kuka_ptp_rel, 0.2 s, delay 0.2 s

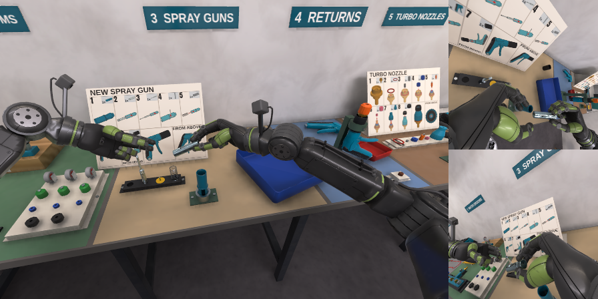R joints 63 46 -55 108 69 -33 76, 540 -32 996, 3 92 -40, 99 3 13, 11, tips 15 33 124, 24 58 125, 7 61 125, -10 43 56, -22 42 51. L joints 73 42 -52 81 109 -70 76, 554 96 1002, -30 -93 -21, -75 9 65, 32, tips 15 -24 124, 24 -70 126, 7 -70 125, -10 -40 66, -21 -39 60. Torso joints 297. Base. Head -11 35. Camera 109 -17 1282, 80 -16 -58, -20 -98 0

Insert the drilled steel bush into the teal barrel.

R: PTP_REL {A1 6.69, A2 -2.72, A3 -2.82, A4 -1.07, A5 -0.54, A6 -11.43, A7 -1.15}
R: GRIP(0.0)
R: SET_thumb({thumb_x 0.2, thumb_y 3.2, thumb_z -1.1})
R: SET_index({index_x -0.8, index_y -1.0, index_z -0.8})
R: SET_middle({middle_x -0.2, middle_y -2.0, middle_z -1.0})
L: PTP_REL {A1 2.31, A2 -2.53, A3 0.43, A4 -5.52, A5 -0.70, A6 -4.26, A7 -12.53}
L: GRIP(31.8)
